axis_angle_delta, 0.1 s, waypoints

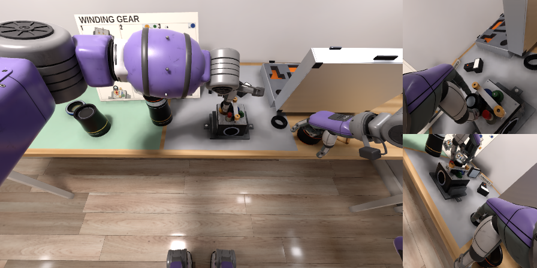R 398 -320 83, 0 0 -100, 87 49 -1, 59, tips 15 -4 124, 15 97 125, 7 43 74, -10 40 66. L 522 -84 115, 0 0 -100, -96 26 0, 19, tips 15 -24 124, 15 -72 125, 6 -44 71, -10 -41 63. Base. Head 0 57. Camera 138 0 524, 54 0 -84, 0 -100 0

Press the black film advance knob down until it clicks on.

right position: 0.1 -0.1 0.0; rotation: 0.43 -0.58 -0.70 0.6; gripper: 6.0; thumb: 0.0 0.0 0.0; middle: 0.0 0.0 0.0; ring: 0.0 0.0 0.0
left position: 0.0 0.0 0.0; rotation: 0.33 -0.30 -0.89 0.6; gripper: 0.4; thumb: 0.0 -0.4 -0.1; index: 0.0 0.3 0.0; middle: 0.0 0.0 -0.1; ring: 0.0 0.0 -0.1
base: 0.0 0.0 0.0
head: 0.8 -0.4
